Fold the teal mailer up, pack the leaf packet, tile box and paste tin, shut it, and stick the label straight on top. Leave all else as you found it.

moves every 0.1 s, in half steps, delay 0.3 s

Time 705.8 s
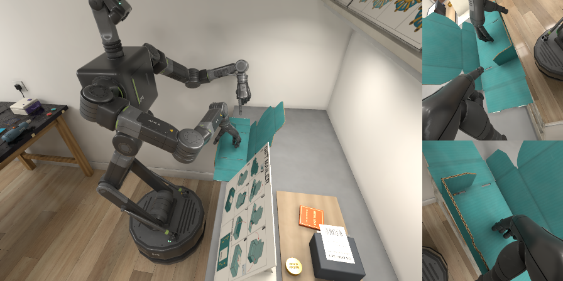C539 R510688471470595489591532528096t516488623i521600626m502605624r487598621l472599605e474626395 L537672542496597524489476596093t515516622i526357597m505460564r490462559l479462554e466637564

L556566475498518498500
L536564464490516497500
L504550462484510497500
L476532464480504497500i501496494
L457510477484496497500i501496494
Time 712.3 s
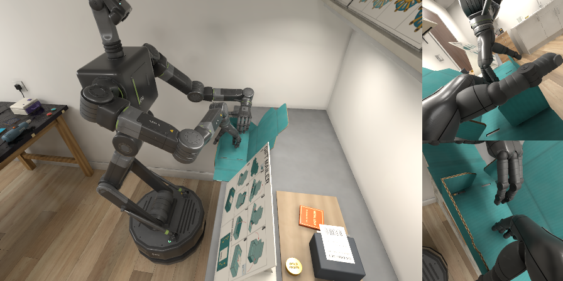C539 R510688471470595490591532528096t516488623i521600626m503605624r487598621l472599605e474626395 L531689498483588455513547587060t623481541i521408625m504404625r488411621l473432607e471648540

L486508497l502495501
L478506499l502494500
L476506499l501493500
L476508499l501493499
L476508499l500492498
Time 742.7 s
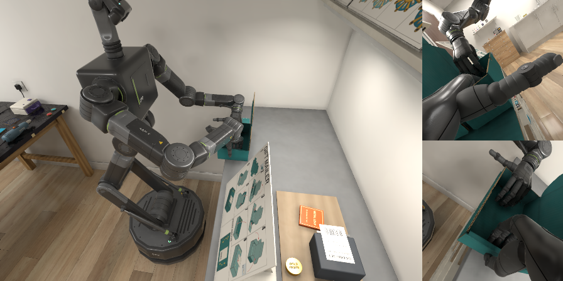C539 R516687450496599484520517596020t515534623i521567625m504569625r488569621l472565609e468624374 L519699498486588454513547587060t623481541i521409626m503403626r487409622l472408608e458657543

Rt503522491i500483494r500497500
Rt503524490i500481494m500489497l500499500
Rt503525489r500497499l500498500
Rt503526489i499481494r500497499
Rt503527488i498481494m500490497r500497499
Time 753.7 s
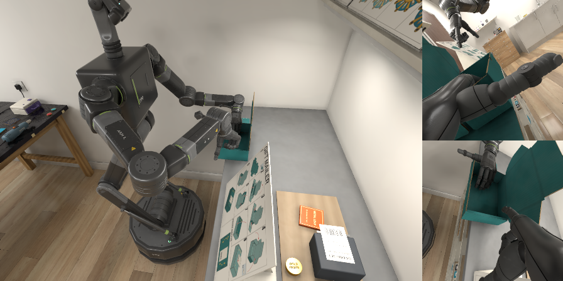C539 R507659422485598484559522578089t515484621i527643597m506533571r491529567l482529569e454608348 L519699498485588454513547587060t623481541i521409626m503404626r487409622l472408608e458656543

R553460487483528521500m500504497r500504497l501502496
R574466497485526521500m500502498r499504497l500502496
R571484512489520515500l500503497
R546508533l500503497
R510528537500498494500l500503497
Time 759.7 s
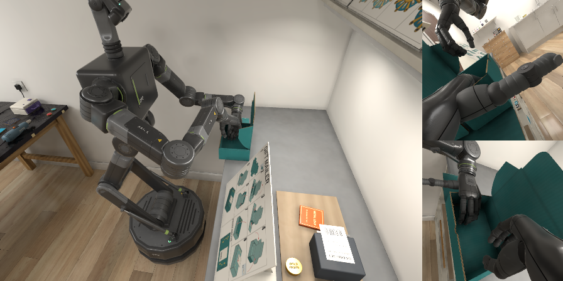C539 R514665462497600499579503562027t515527624i521568625m504568625r487569621l473571609e469619372 L518699498485588455513547587060t623481541i520409625m503403625r487409622l467409608e458657543

R507568512 L496496500i501498500m502501500r501499500
R502574504 L496488500i502497500m503501499r502498500
R498578500 L496466500i503497500r501499500
R496576498 L498442500i501500500m500499500
R496560498 L496430500502498500500i499501500
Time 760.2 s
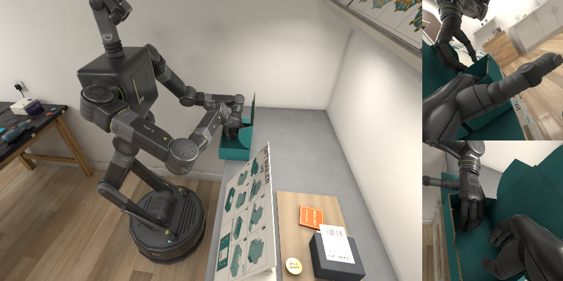C539 R519676469499600500578500563029t515525624i521568625m504569625r487569621l473571609e471624379 L518698498484588455513547588060t623481541i521408625m504405625r487409622l467409608e458657543

R496542498 L496428504504496500500m498499500
R498528498 L497434514512490499500i499501500m499500500
R498520498 L497440524520482497500
R498512498 L496450528524478497500
L496458530526476498500
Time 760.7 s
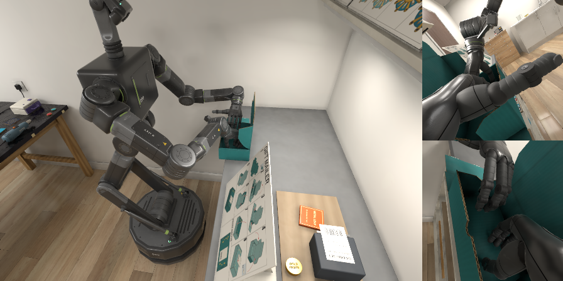C539 R519692469499600500578500563029t515525624i521568625m504569625r487569621l473571609e467632382 L518684499485589457511545589061t623481541i521407625m504404625r488408622l467409608e456657546

Rt501501500 L498462530528476496500
L498462530528476496500
Rt501502500 L498462530526476496500
Rt502502500 L498462530526476496500
L498464530526476496500
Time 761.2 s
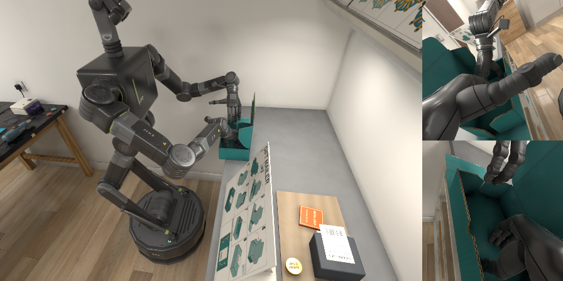C539 R519693469499600500578500563030t514524624i521568625m504569625r487569621l473571609e467633383 L518673507494597477493523597060t623481541i521408625m504404625r488408622l467409608e452655555

Rt502503500 L498464528526478498500
Ri500501501 L499476518516486499500
hold
hold
Rt503504500 L500498498500500500500
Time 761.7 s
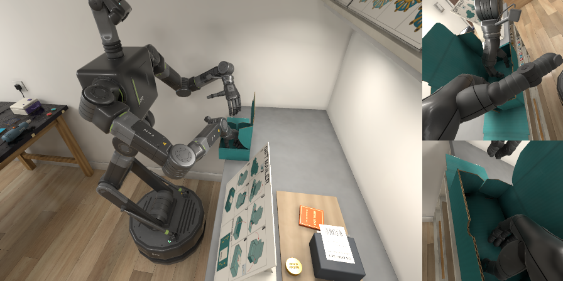C539 R519693469499600500578500563030t514524624i521568625m504569625r487569621l473571609e467633383 L517664516500600499473501596060t623481541i521408625m504404625r488408622l467409608e450651562

Ri500502500
hold
Rt503504500i500502500 Lt495514518i500496500m500516500r499515500l497502500
Rt503504500 Lt494515520i501482496m499514502r498514501l495515503
Lt493513519i502482495m499514500r498518498l496517503
Rt503504500 Lt491509518i503482494m500518496r500518496l498517502
Lt490508517i503483492m501517495r501517495l502516500
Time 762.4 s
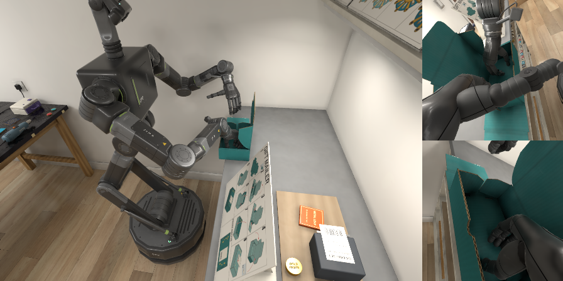C539 R519693469500600500578500563030t514524625i521569625m504569625r487569621l473571609e467632382 L517663516500600499472500596066t621490552i521405625m504413625r487417622l465411609e450651563

Lt489507516i502484491m501517494r502516494l504516499
Lt488507515i501487491m501516492r502515493l505515498
Lt488506514i501488491m501515492r502514492l505515496
Rt503504499 Lt488505512i501488490m501514490r502513491l505514495
Lt486505512i501490490m500513489r501512490l506513494
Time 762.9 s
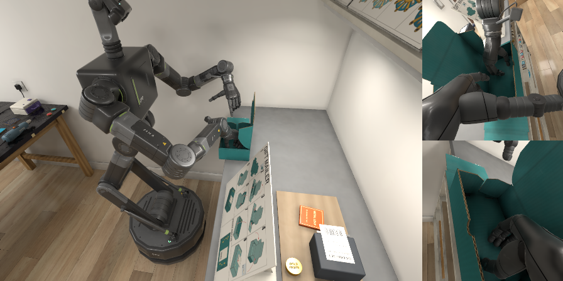C539 R519693469499600500578500563030t515524625i521569625m504569625r487569621l473571609e467632383 L517663516500600499472501596083t605504580i525374613m504439620r488444615l465440611e450651563

Lt484505513i501493492m501512489r502511489l505511493
Ri500501501 Lt482505512i501495494m501510488r501510488l503511493
Rt504505500 Lt482504511m500509487r501509488l502511492
R496512496 L500500496t481503510i500499499m500508487r501508487l501511491
R493512486t502504500e497498490 L499500488t479502509m500506487r501507487l499511491
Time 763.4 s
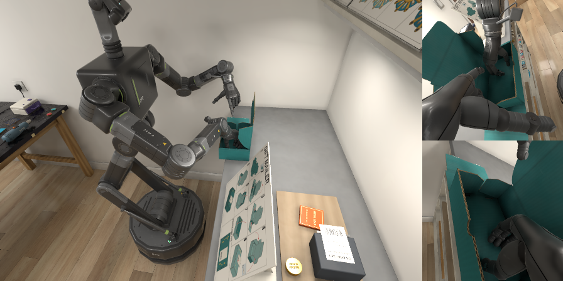C539 R519693469500600500577500563030t515524624i521569625m504569625r487569621l473571609e467632382 L517663516500600499472501596089t579514604i527358598m506463601r491467597l477458602e450651563

R492512473 L495500478t480501507m500503490r501503490l498507492
R489512457t501501500 L492498465t479501506m500500492r500501492l497505493
R486512441 L489498453t475500505m500499494r500499494l497503494
R481512427t499498500i499497499 L486496439t474499504m500498495r500498495l498502495
R479512415t499497500i499495499 L482498429t478498502m500498495r500498495l498501495
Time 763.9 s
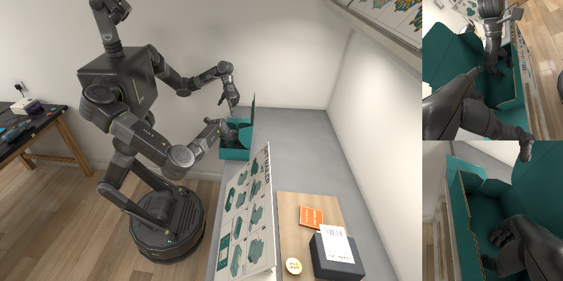C539 R518693467500600502577499563026t518529624i522572626m504569625r487569621l473571609e467632381 L517664514500600499472501596089t549518617i527356597m506472582r492476579l478473589e451651562

R478512410t498496500i499493498 L483498425m500497495r500498495l498500496e510518461
R477512412t497494501i499493499 L483498427m500497495r499498495l498500496e511518457
R479512421 L484498435t498500500m500497496r499497496l498500496
R482512433t496493501i500497500 L485498445m500497496r499497496l498499496
R485512447t496492501 L489498457m500497496r500497496l498499496
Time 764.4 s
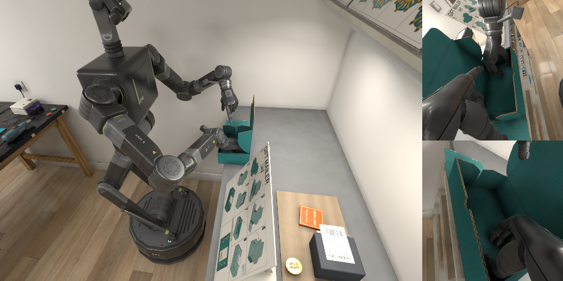C539 R514693450501600502578498563025t518529624i521570625m504569625r487569621l473571609e460630367 L513663498500600500472500596089t516516622i527356597m506468573r492473570l477475579e453654555

R488512461t495491501 L492498469m500497496r500497496l499499496
R493512480 L497500484m500496497r500497496l499499495
R498512494t496491501i500501500 Lm500496497r500497496l499499496
R500516500e506500506 Lr499496497l499498496
R498518500t496491501i500502500 Lr499496497l499498496
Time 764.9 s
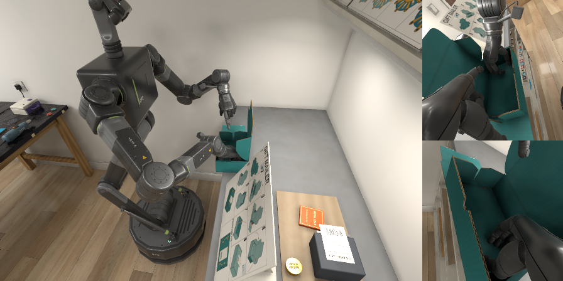C539 R511693438500600501578499563025t516528624i521566625m504569625r487569621l473571609e453627357 L511663487500600500472500596092t515516622i527356597m506463566r491468563l476474571e455657548

Rt496492501i500503500 Ll499498496
Rt498495501i500502500 Ll499498496
R496520494t501505500i500498500m500499500 Ll500497496
Rt502514497i500493499m500497499 Ll500497497
Rt503523494i500489498m500494499 Ll500497497
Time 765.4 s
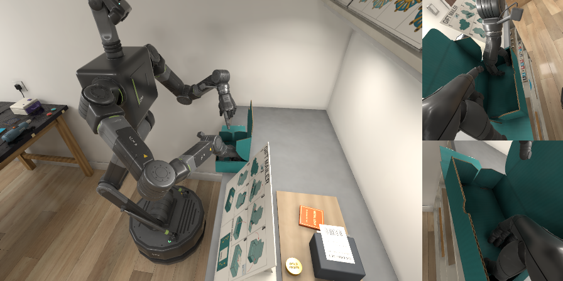C539 R512693439500600501578500563029t514524624i521567625m504569625r487569621l473571609e454626357 L510663486500600499472501596093t515516622i527356597m506459564r490462559l474472563e455657548

Rt502520495i500491498m500496499 Ll500497497
Rt501507498i500497499m500499500 Ll500497497
Rt498482505i500509502m500507502 L502500502l500497497
Ri500512503m499509503
Ri500513503m499509503 Ll500498499
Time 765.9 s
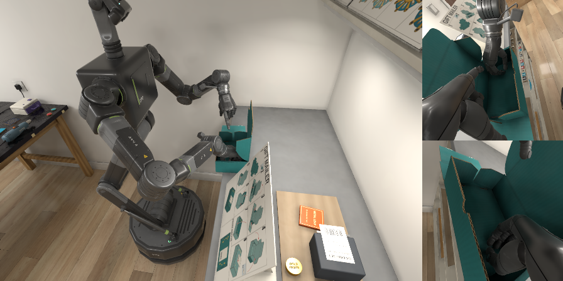C539 R512693440501600501578499563003t517544619i521560623m504562623r487569621l473571609e454627357 L511664487500600499472501596093t515516622i527356597m506459564r490462559l474466556e455657548

Rt499486503i500513503m499509503
Rt499485503i500513503
Rt499485503i500513503m500507503
Rt499485502m500506502 L495508522502494500500
Rt499486502i501512502 L482524561502482500500
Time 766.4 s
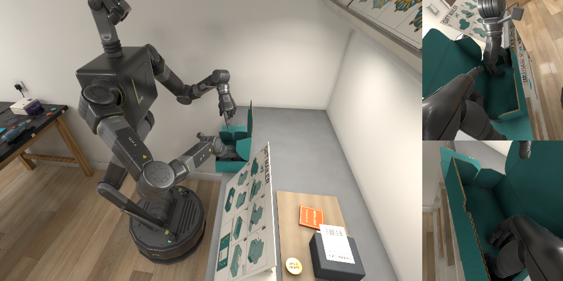C539 R512693439501600501578498563019t516532622i521565624m504568624r487569621l473571609e454627357 L510663487500600499472501596093t515516622i527356597m506459564r490462559l473464554e455657548

Rt499487502 L472536592500472500500e410512559
Rt498488502 L469542604500468500500e394508560
L467544604500470500500e392502553
Ri500507500m500501501 L468546602500472500500e393496545
Rt499492501i500505500m500500501 L466552598500476500500e394492535
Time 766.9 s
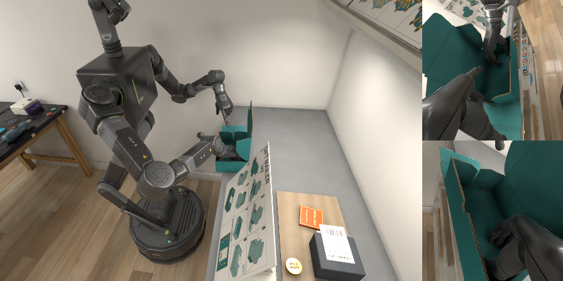C539 R512693439501600502578498563033t515524624i521571626m504572626r487569621l473571609e454626357 L506669500500600500460500591093t515516622i527356597m506459564r490462559l473463554e445658555

Rt499493501i500503500m500499501 L464556592502482500500e400488526
Rt499494501i500499500m501499500 L463564586502490500500e409486516
Rt499495501i500496500 L461572582502494502500e417486511
Rt500496501i500493499m501499500 L464578568e432490502
Ri500492499m500498500 L473584552
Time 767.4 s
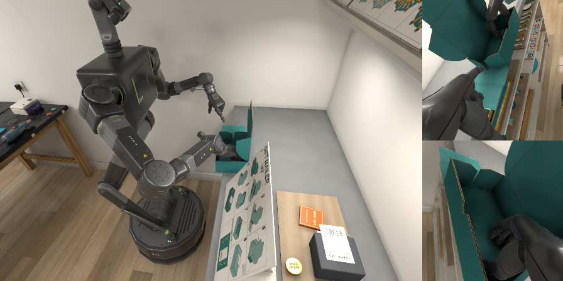C539 R512692440500600501578499563038t515521625i521577626m504572626r487569621l473571609e455626357 L497682525500600500442501581093t515516622i527356597m506459564r490462559l473463554e417657565

R495522492t500497500i500493498 L490582531
Rt500497500i500498499 L516572507
Rt501498500m500498499 L537548486
Ri500501501 L552522475
Rt501499500m499498499 L550494477500502498500
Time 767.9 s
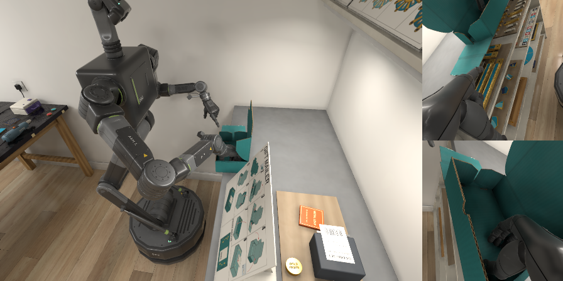C539 R512692440500600500578500563032t514522625i521568625m504571626r487569621l473571609e455626357 L490702539500600500440500580093t515516622i527356597m506459564r490462559l473463554e402655566

Rt501499501 L541470487500506500500
Rt501499501 L530452494500514500500
Rt501500501 L528442496500522500500i499499499e547488519
Rm501501501 L528442494496528498500i498499498
L529444488494532498500i498499497
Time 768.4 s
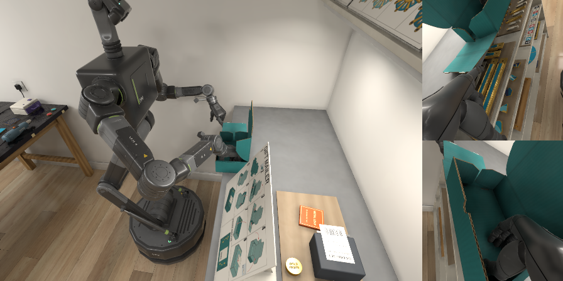C539 R512693439500600500578500563031t515523625i521569626m503568625r487569621l473571609e455626357 L501702535500600500444500583093t515516622i527357597m506459564r490462559l473463554e415657565

Rt501500500 L529448478490534497500i499498496
L530450470488534495500
L528456462486534497500i501498498
L527462454488536497500i502502504
Rt501501500 L525470447488534499500i502505507
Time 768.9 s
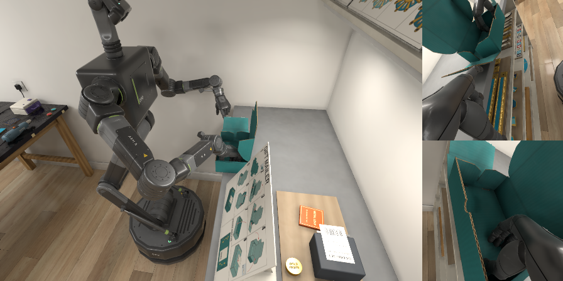C539 R512693439500600500578500563031t515523625i521569626m504569626r487569621l473571609e455626357 L508690532502600495466505594093t515516622i526357596m506459564r490462559l473463554e426654568

Rm499500499 L524476443488534499500i503505507
Rt501502500 L517484453490526499500i503501502
L510492475494514500500i502495495
Ri500500499 Li501494493
Rm501500501 Li498495493
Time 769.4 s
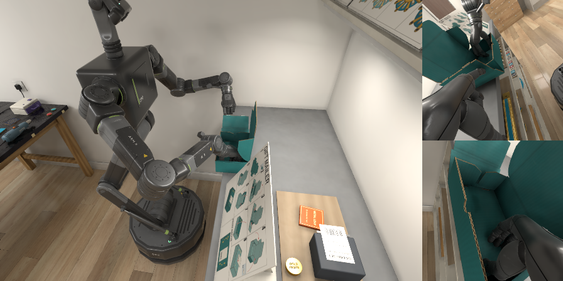C539 R512693439500600501578500563031t515523624i521569625m504569625r487569621l473571609e455626357 L514682520501599484496516599091t515516622i527362604m506459564r490462559l473463554e442653565

Rt501503501 Li496495493
Ri500500501 Li495494493
Li496495493
Rt501502500 L502500496i498495493
Li502495493
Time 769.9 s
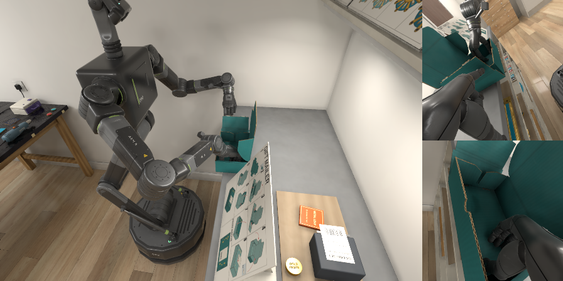C539 R512693439500600500578500563030t515524625i521569625m504569625r487569621l473571609e455626357 L514681519500598482499518598092t515516622i526358600m506459564r490462559l473463554e445652564

Li506495493
Li509496493
Li510496493
Li507496493
Rm499501500 L502498494t500493502i499506507m500502517r500503516l502504511
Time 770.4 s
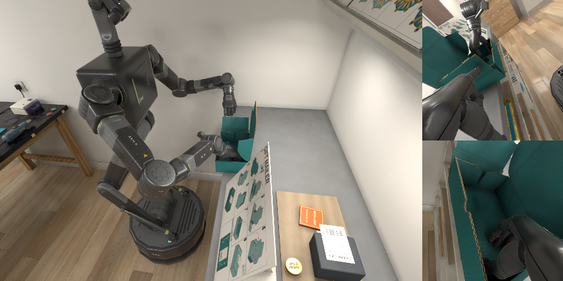C539 R512693439500600500578500563029t515524625i521569626m504569625r487569621l473571609e455626357 L514681518500598482499518598095t515516622i527354593m506459564r490462559l473463554e445653564

L509490483490504501500t500488503i488543534m499476554r499481553l503496539
L516484467482506501500t500486502i488553533m498454557r498451559l500463553
Rt501503500 L521482459476508501500t500486501l497444538
Rt501503499 L521482457476508501500i498516502
Ri500501499m501500500 L521480459476508503500i499509500
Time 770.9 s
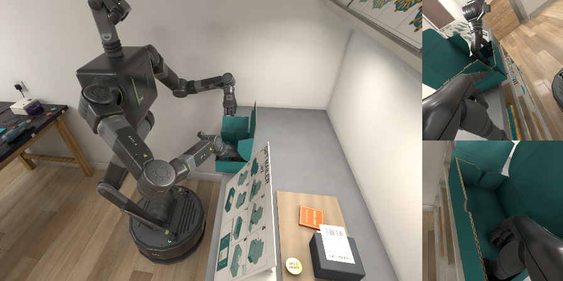C539 R512693439500600500578500563030t515524625i521569626m504569625r487569621l473571609e455626357 L515680516500598478500522598077t515508624i525380618m505452605r489458599l478466583e446653563

L521480457476508503500
Rt502504500 L521482459476506501500t500498498i500506500
L521482459476506501500t500499500m500501500
Rt501504500i500499501 L513482457t500483500i500511500m500504499
Rm500499500 L503484456t501469496i499518499m500507499
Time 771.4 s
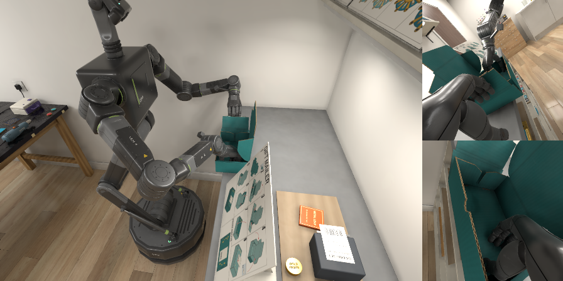C539 R512693439500600500578500563030t515524624i521569625m504569625r487569621l473571609e455626357 L520675505496591458507542590067t515496625i521412625m504416625r488415622l473413609e452654555

L495486456500500500500t502470495i499516499m500506499
L493490455t499512500i500492500m500493501
L493496455m500489501
L495502456t499521502m500489501
Rt501505500 L497508456m500492500
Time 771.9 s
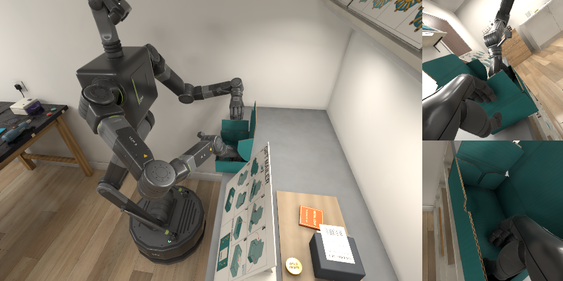C539 R512693439500600501578500563030t515524624i521569625m504569625r487569621l473571609e455626357 L522671494495587451508550586024t517466621i520430624m504424624r488415622l473413609e456655549

L495516456i500496500
L495524460i501496500
L496532464m500498501
L498538472i500497501
L497538480m500501501
